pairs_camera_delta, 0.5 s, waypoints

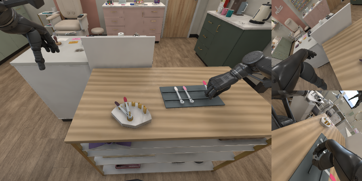R 407 30 619, -3 64 77, -98 15 -16, 12, tips 15 33 124, 24 59 126, 6 60 125, -10 40 59, -21 40 53. L -299 -116 400, -1 71 70, 13 69 -71, 96, tips 15 12 123, 21 -106 124, 4 -106 125, -13 -107 122, -28 -104 102. Camera 519, 0 -71 -70

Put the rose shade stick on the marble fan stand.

R: position x=-110 y=-5 z=-46 rotation rx=-0.1 ry=+1.9 rz=+2.2 grip=-12 thumb thumb_x=+1 thumb_y=+17 thumb_z=-6 index index_x=-2 index_y=-9 index_z=-3 middle middle_x=+0 middle_y=-7 middle_z=-3 ring ring_x=+0 ring_y=+2 ring_z=-3 little little_x=+0 little_y=+1 little_z=-2 | L: position x=-1 y=+0 z=+0 rotation rx=+0.0 ry=+0.0 rz=-0.2
